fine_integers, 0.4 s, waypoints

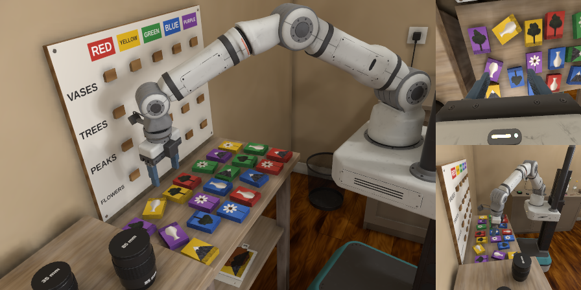R 461 569 942, 13 -8 -99, 14 -99 10, 72. Camera -200 1028 1436, 62 -63 -47, -74 -66 -9
46140,56925,94172,30387,2232,1896,7200

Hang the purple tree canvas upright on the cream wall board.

51680,65211,81251,31239,2884,4101,7200
